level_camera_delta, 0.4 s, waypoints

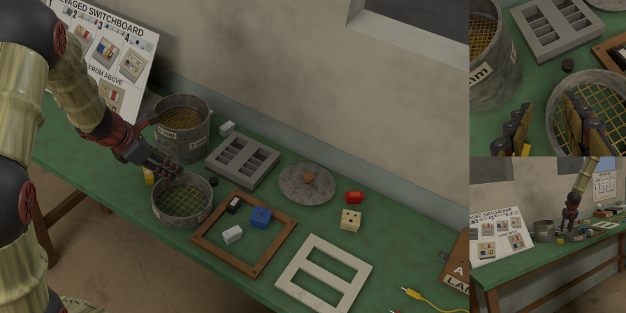R -123 965 915, 49 81 33, 52 3 -85, 38. Camera 1056, 3 71 70, 100 -5 0

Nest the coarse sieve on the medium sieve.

R499540501500498500462
